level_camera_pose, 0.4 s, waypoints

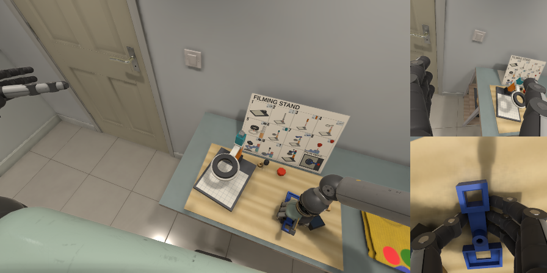R 347 846 203, 0 100 0, -86 0 52, 26, tips 0 -24 145, 23 23 147, 0 20 147, -23 20 147. L -387 297 381, 51 36 78, 86 -23 -45, 126, tips 0 76 145, 23 -74 147, 0 -74 147, -23 -74 147. Base. Camera 1633, 0 80 60, 100 0 0
R587711301500600500414500552026t500500500i500500500m500500500r500500500 L403574345551536578586477455126t500500500i500500500m500500500r500500500 B500500500

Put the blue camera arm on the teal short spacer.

R587712301500600500414500552006t500510497i500494498m500492498r500492498
